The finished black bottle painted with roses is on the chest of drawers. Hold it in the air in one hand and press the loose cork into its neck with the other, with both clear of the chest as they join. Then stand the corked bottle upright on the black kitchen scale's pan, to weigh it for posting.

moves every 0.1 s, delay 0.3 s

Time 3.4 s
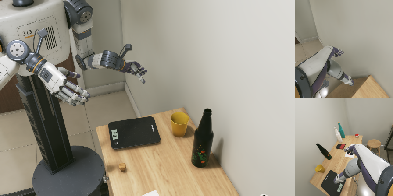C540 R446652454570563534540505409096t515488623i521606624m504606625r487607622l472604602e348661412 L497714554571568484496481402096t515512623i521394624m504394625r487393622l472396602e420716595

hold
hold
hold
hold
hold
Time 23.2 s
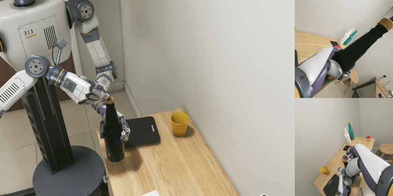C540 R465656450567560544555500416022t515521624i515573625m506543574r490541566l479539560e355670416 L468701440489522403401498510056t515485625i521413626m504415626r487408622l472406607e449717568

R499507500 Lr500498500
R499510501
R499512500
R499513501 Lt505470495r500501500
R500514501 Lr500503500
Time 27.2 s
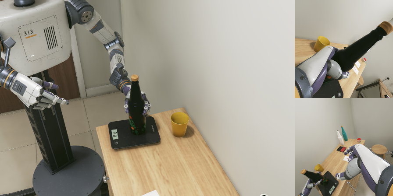C540 R433646435567560543554500416051t515501624i515592625m506543574r490541566l479539560e315657417 L489710485489519402401497511057t511484625i520410626m505414626r487409622l473404606e454702615

L499500500
hold
L500499500r500498500
hold
R500500501 L500499501r501500500
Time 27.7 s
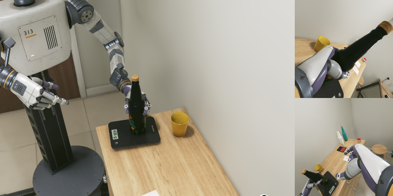C540 R433646435567560543554500416051t515501624i515592625m506543574r490541566l479539560e315658417 L489710485489519403401497511057t511484625i520410626m505414626r487409622l473404606e455702615

Lr500504500
L500499500
Lr500501500
Lr500497500
L500499501
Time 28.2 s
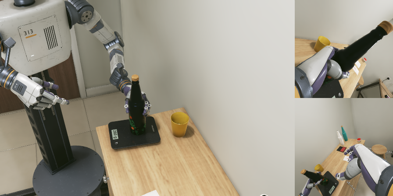C540 R433647435567560543554500416051t515501624i515592625m506543574r490541566l479539560e315658417 L489709485489519403401497510057t510484624i520410626m505414626r487409622l473404606e455702615

Lr500501500
R499500501t500490500i500511500 L499500501t501485499i500509501m500501500r500501500l500502501
Rt500487499i500514499 Lt501500500i500501500m500501500l500501500
L500500500t500502500i500498500m500498500r500498500l500499500
Ri501504499 Lt500503500i500496500m500495500r500495500l500496498
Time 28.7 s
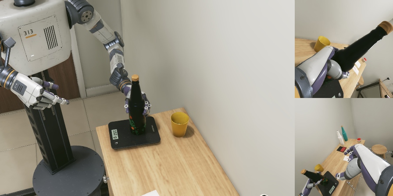C540 R433647435567560543554500416055t515499624i515595626m506543574r490541566l479539560e315658417 L489709485489519402401497510057t510484625i520410626m505414626r487408622l473404606e455702615

Lt501513500i500493500m500487499r500490500l500492496
Lt504526498i501491499m500481500r500487500l500490494
Lt506528496i501490498m499485500l499490494
Lt504514498i501490497l499496498
Lt502501500i501492497l499501501
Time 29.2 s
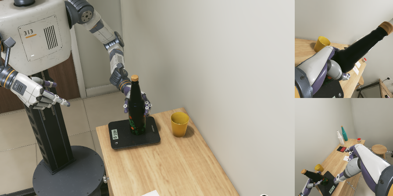C540 R432647436567560543554500416071t515488623i515606624m506543574r490541566l479539560e315658417 L489709485489520403401497511084t511500625i520400626m505402625r487398622l473398603e455702615

hold
L500499505l500502501
L501498514i500500499
L502496524
L504494534i500502501
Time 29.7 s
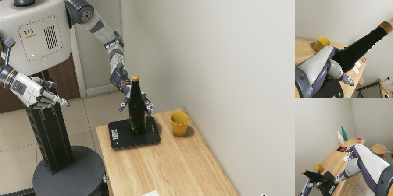C540 R432647435567560543554500416071t515488623i515606624m506543574r490541566l479539560e315658417 L489709486489520403401497510096t515512623i522391623m504394626r487394622l472395602e455701616

L505492540l500501501
L505492543
L504492538l499500500
L503494530l500499500
R500500499 L502496519i500501500
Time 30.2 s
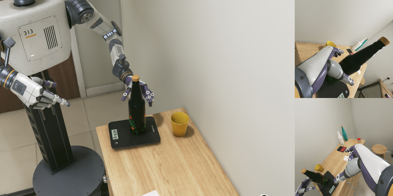C540 R432647436567560543554500416071t515488623i515606624m506543574r490541566l479539560e315658417 L491706504489520403401497511096t515512623i521394624m504394626r487393622l472396602e449690632

L501499508
hold
L501500500i500499500
hold
hold
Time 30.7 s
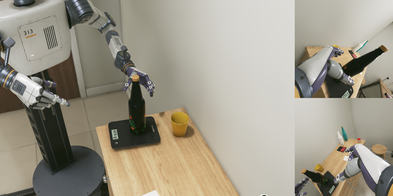C540 R432646435567560543554500416071t515488623i515606624m506543574r490541566l479539560e315658417 L491704513489520403401497511096t515512623i521395624m504394626r487393622l472395602e443684638

hold
hold
hold
hold
hold
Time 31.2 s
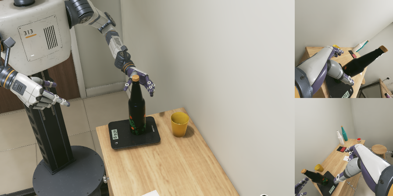C540 R432646435567560543554500416071t515488623i515606624m506543574r490541566l479539560e315658417 L492704513489520403401497511096t515512623i521394624m504394626r487393622l472395602e443684638

hold
hold
hold
hold
